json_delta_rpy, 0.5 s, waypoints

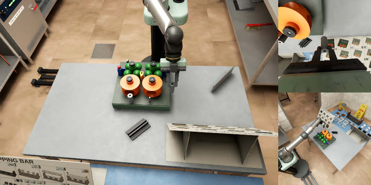R 819 94 191, 44 3 -90, -6 100 0, 25. Base. Camera 1369 43 912, -56 -11 -82, -10 99 -7

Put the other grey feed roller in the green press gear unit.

{"arm": {"position": {"x": 24.8, "y": -102.8, "z": -5.8}, "rotation": {"roll": -0.1, "pitch": 0.0, "yaw": -8.5}, "grip": 0.14}, "base": {"forward": 0.0, "left": 0.2, "turn_left": 0.0}}
